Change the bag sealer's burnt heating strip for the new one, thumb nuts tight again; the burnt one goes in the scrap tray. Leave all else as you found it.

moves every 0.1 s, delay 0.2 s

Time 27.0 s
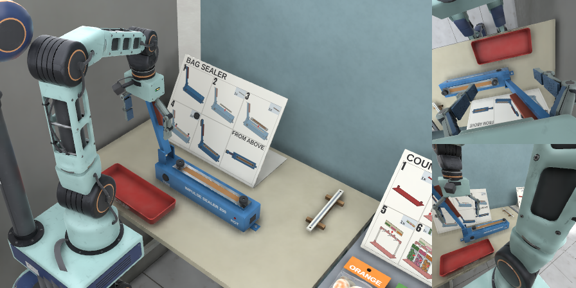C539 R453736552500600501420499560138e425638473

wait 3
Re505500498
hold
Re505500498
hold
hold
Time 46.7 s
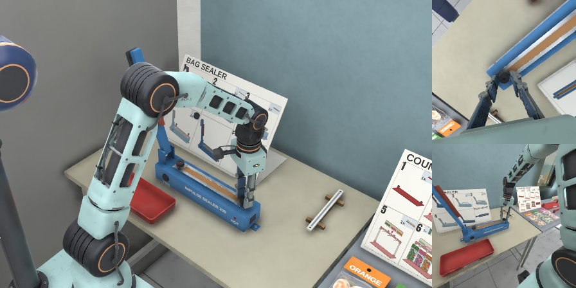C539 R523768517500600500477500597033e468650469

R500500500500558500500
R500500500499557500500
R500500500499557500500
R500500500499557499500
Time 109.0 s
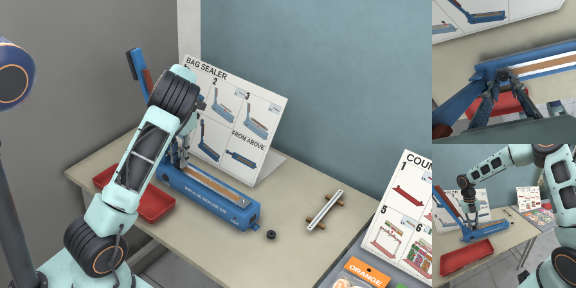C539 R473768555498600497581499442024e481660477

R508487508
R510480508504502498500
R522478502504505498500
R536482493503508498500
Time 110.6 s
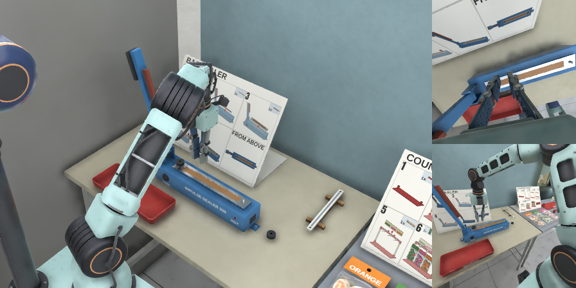C539 R489761553500600500573500432037e483658471

R499500500500505500500
R498500500500513500500
R496499501500526500500
R495499501500538500500
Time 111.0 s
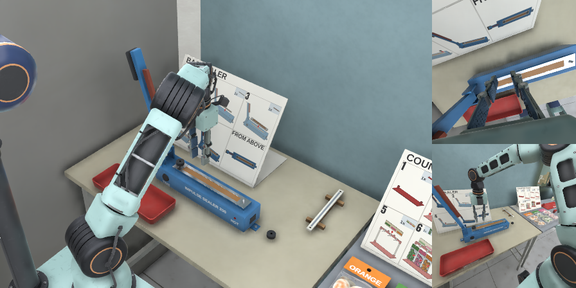C539 R489761553500600500567500426036e483657471

R494499501500545500500
R493499501500549500500
R493500501499551500500
R493499501499550500500
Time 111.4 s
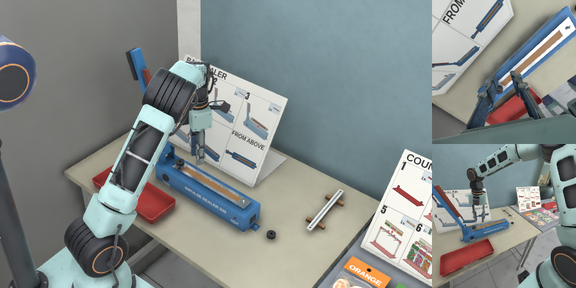C539 R487761553499600500518500402036e477655473

R493499501500551500500
R493499501500551500500
R494499501500551500500
R494500501499551500500
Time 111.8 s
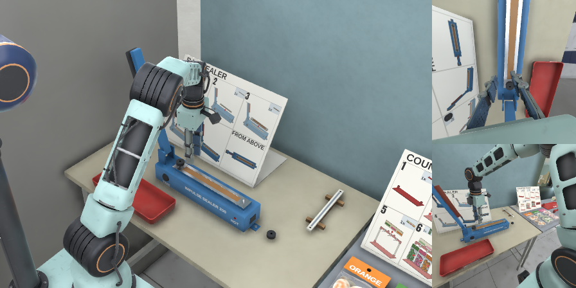C539 R484760553499600500445500416036e470653474

R493499501499551500500
R493499501500551499500
R493499501500551499500
R493499501500551500500
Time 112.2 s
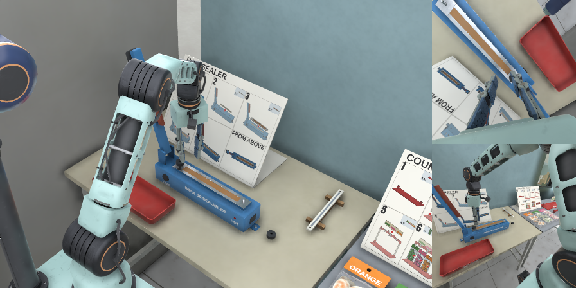C539 R481760554499600500403499478036e464652476

R494499501500551500500
R493499501499551500500
R493500501499549500500
R494500501500546500500
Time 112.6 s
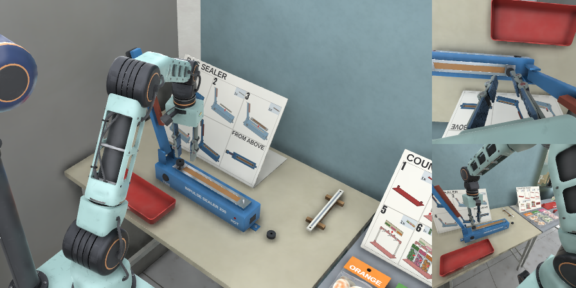C539 R478760554500600500414500551036e459651478

R495499500500536500500
R497499500500524500500
R499500501500512500500
R500501500500504500500
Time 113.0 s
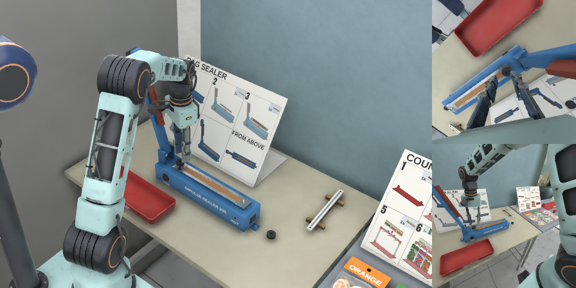C539 R476759554500600500458500591036e455651478

hold
hold
hold
R498505502
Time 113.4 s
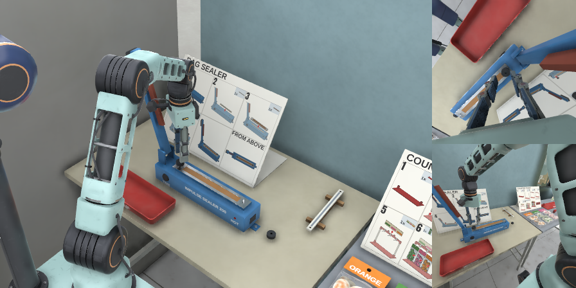C539 R476759554500600500465500594036e455651478

R496511503
R496515503
R497515502
R498514501
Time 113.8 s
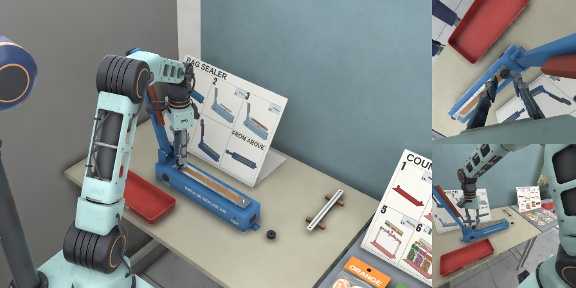C539 R474763555500600500465500594036e455652480

R500511501
R500506500
R500502500500500500481
R500500500
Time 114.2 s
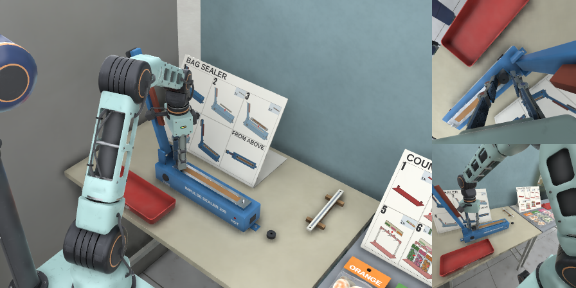C539 R474768556500600500465500594036e455653483

hold
hold
hold
hold
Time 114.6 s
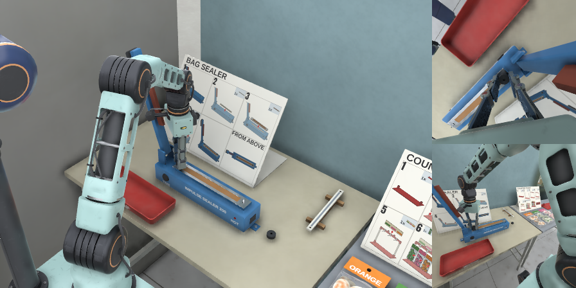C539 R474768555500600500465500594025e455653483

R500500501501496500500
R500500501501477500500
R500499501501456500500
R500499501501447500500
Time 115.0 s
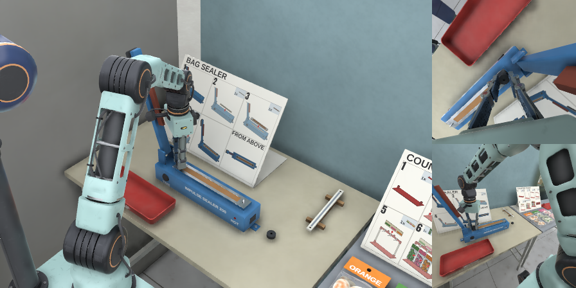C539 R474768555500600500451500587025e456653482

R500499501501445500500
R500499501500445501500
R500499501500444501500
R500499501501443501500
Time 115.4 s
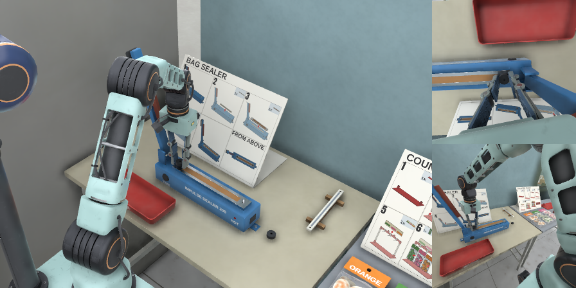C539 R474768555500600499404500527025e461654481

R500499501501444501500
R500499502501444501500
R500499502500444501500e518504495
R500499501500445501500
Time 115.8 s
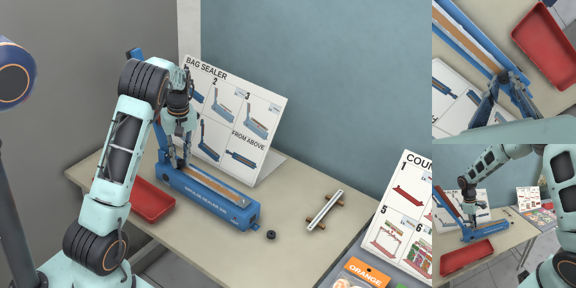C539 R474768555500600500416500446025e467654479

R500498501501444501500
R500498501501445501500
R500498501500445500500
R500498501500445500500
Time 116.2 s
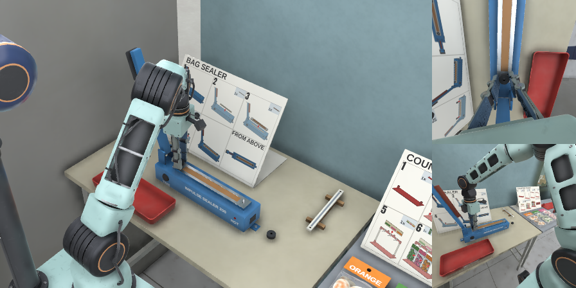C539 R474768555500600500483500401025e474656478

R500498501501445501500
R500498501500445501500
R500498500500449500500
R500498500501468500500
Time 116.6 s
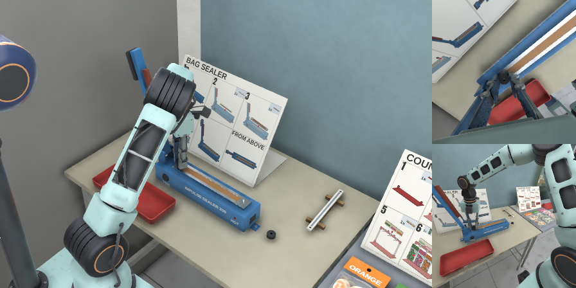C539 R474769556500600499561500421025e480659477

R500498500501489500500
hold
hold
R500498500500500500510
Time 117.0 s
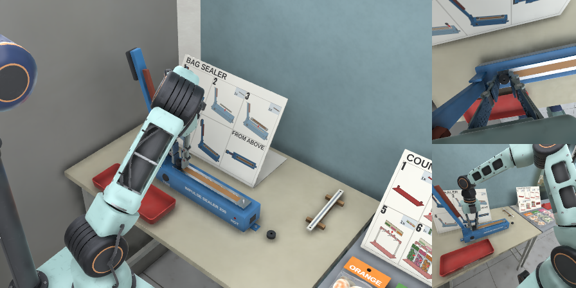C539 R474769556500600500581500441025e483660476

R500498500500500500508
hold
hold
hold
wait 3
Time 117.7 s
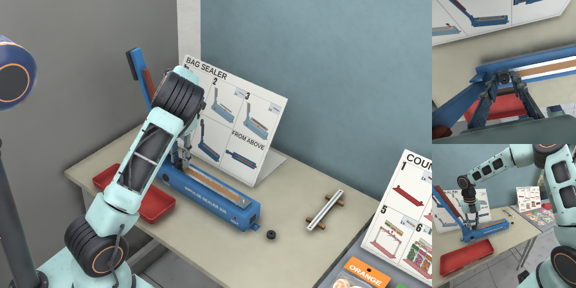C539 R474768556500600500581500441034e483660476

R500500500500512500500
R500500500500534500500
R500500500500550500500
R500500500500554500500
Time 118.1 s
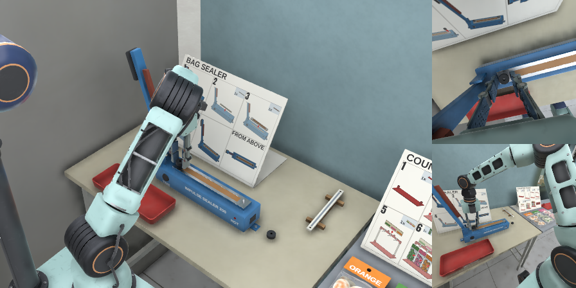C539 R474768556500600500565500424033e481659476

R500500500500556500500
R499500500500555500500
R500500500500555500500
R500500500500555500500
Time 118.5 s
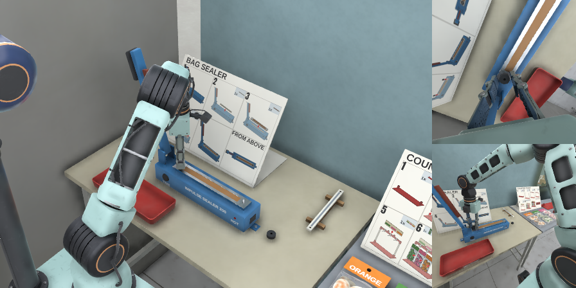C539 R474768556500600500478500402033e474656478

R500500500500555500500
R499500500500555500500
R500501499499554500500
R500500499499555500500
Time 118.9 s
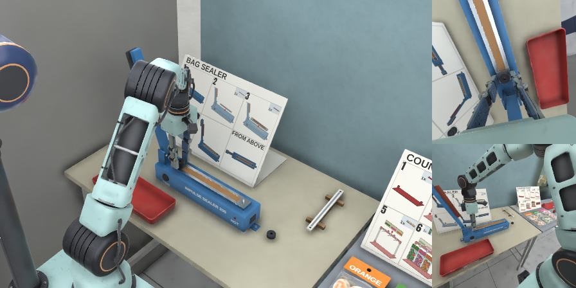C539 R474768556500600500419500441033e467654479

R500500500500556500500
R500500500500555499500
R500500500500555499500
R499500500500555500500
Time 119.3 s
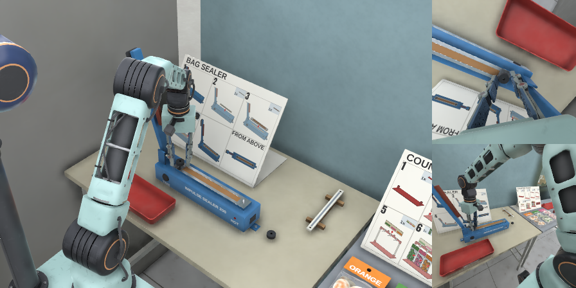C539 R474768555500600500402500520033e461653481

R500500500500555500500
R500500500499555500500
R500500500500542500500
R500500500500521500500
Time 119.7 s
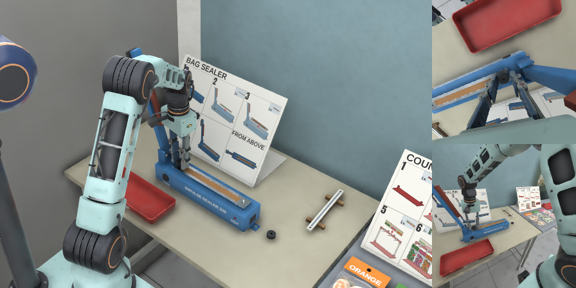C539 R474768556500600500455500589033e456653482

R500500500500505500484
hold
hold
R500500500500500500500
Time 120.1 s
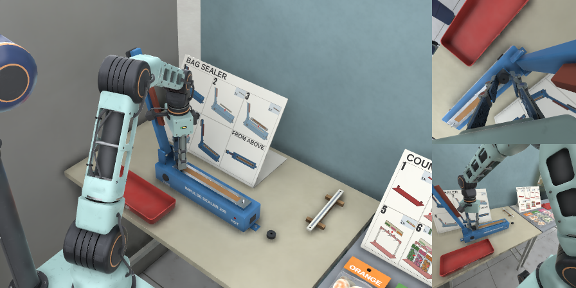C539 R474768555500600500465500594026e455653483

hold
hold
R500500501500488500500
R500500501500466500490
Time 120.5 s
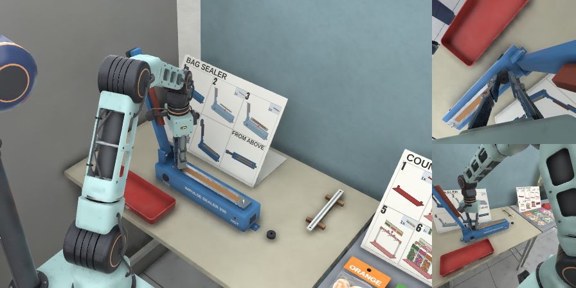C539 R474768555500600500463500593025e455653483

R500500500501450500500e515500495
R500499500501445501500
R500499501500445501500
R500499501500445500500
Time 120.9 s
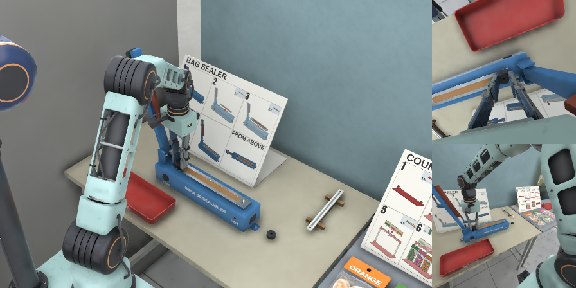C539 R474768555500600500411500545025e460653481

R500499501501445501500
R500499501501444501500
R500499501500445500500
R500499501500445500500
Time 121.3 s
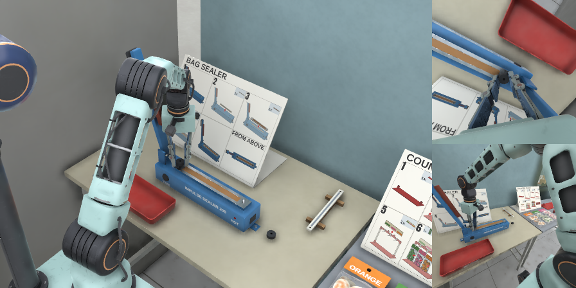C539 R474768555500600500403500474025e465654480

R501499501501445501500
R501499501501444501500
R501499501500445501500
R501499501500445500500
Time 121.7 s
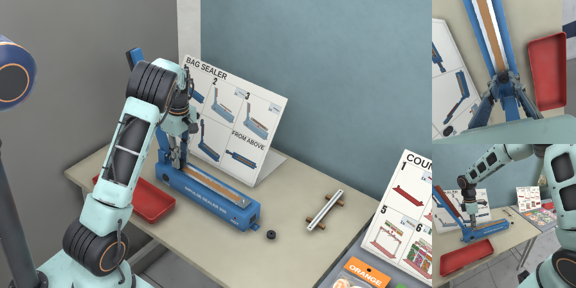C539 R474768555500600500463500407025e471655478

R501498501500444500500
R501498501500445501500
R501498501501445501500
R501498501501445500500
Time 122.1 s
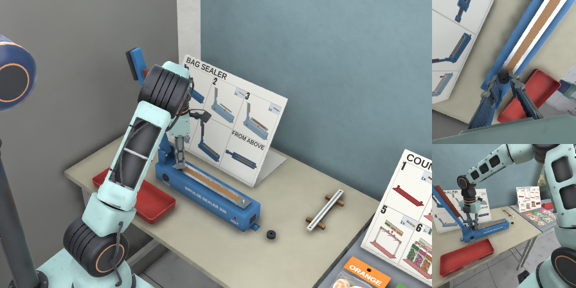C539 R474768555500600500534500406025e478658477

R501498501501458500500
R501498501501479500500
hold
hold
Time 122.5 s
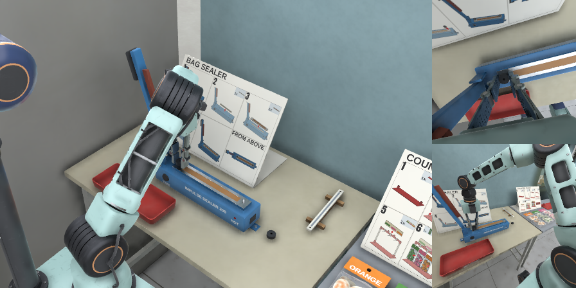C539 R474768555500600500581500441025e483660476

R500500500500500500500
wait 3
R500500500500500500510
R500500500500500500508
hold
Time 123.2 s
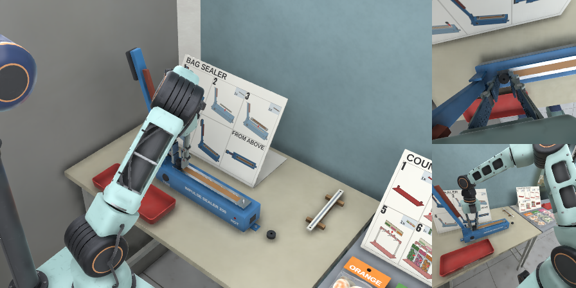C539 R474768555500600500581500442025e483660476

hold
R500500500500502500500
R500500500500519500500
R501499500500541500500
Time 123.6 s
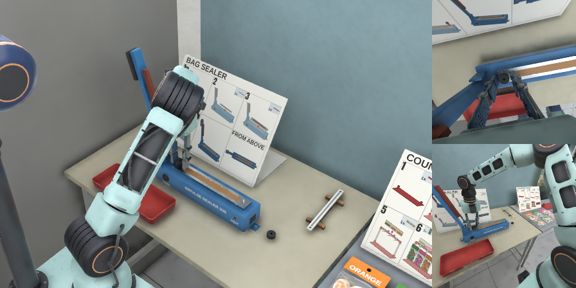C539 R474768555500600500581500441033e483660476

R501498501500553500500
R500499500500555500500
R500500500500555500500
R500500500500555500500
